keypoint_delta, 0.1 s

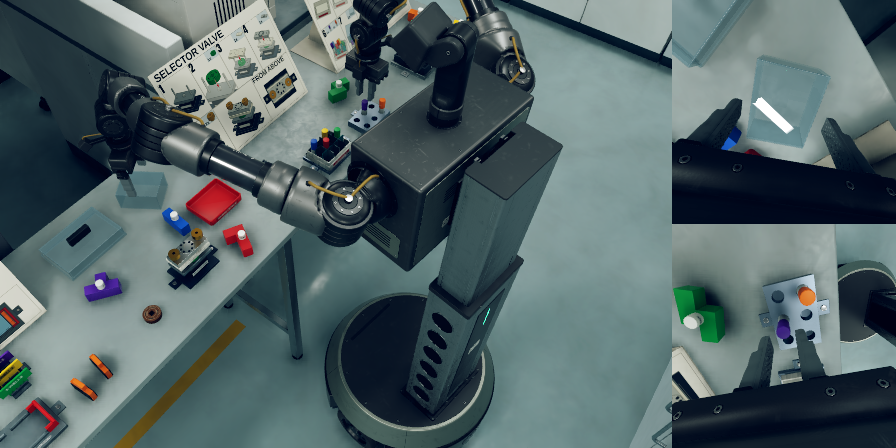R 80 1155 1306, 0 100 0, 80 0 -61, 27. L -506 1170 1014, 0 100 0, 4 0 100, 94. Base. Camera 1251, 0 80 59, 100 0 0

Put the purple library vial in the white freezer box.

R500507501501500500501500500 L499501500 B500500500
